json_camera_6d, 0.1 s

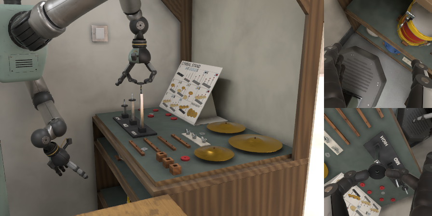R -91 -102 1306, 1 97 23, -99 -2 12, 27, tips 0 -25 129, 23 91 138, 0 20 130, -23 92 138. L -393 284 1384, 37 70 61, 81 7 -58, 126, tips 0 76 145, 23 -74 147, 0 -74 147, -23 -74 147. Base. Camera 1254, -1 -97 -24
{"right": {"position": [-0.091, -0.102, 1.306], "rotation": [-0.119, 0.233, -0.965, -0.993, -0.022, 0.117], "gripper": 0.027, "thumb": [0.000, -0.025, 0.129], "index": [0.023, 0.091, 0.138], "middle": [0.000, 0.020, 0.130], "ring": [-0.023, 0.092, 0.138]}, "left": {"position": [-0.393, 0.284, 1.384], "rotation": [0.451, -0.707, 0.545, 0.811, 0.070, -0.580], "gripper": 0.126, "thumb": [0.000, 0.076, 0.145], "index": [0.023, -0.074, 0.147], "middle": [0.000, -0.074, 0.147], "ring": [-0.023, -0.074, 0.147]}, "base": [0.000, 0.000, 0.000]}

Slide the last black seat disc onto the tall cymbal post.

{"right": {"position": [-0.091, -0.102, 1.307], "rotation": [-0.119, 0.233, -0.965, -0.993, -0.022, 0.117], "gripper": 0.012, "thumb": [0.000, -0.021, 0.128], "index": [0.023, 0.091, 0.139], "middle": [0.000, 0.016, 0.129], "ring": [-0.023, 0.092, 0.139]}, "left": {"position": [-0.393, 0.284, 1.384], "rotation": [0.450, -0.707, 0.545, 0.811, 0.069, -0.581], "gripper": 0.126, "thumb": [0.000, 0.076, 0.145], "index": [0.023, -0.074, 0.147], "middle": [0.000, -0.074, 0.147], "ring": [-0.023, -0.074, 0.147]}, "base": [0.000, 0.000, 0.000]}
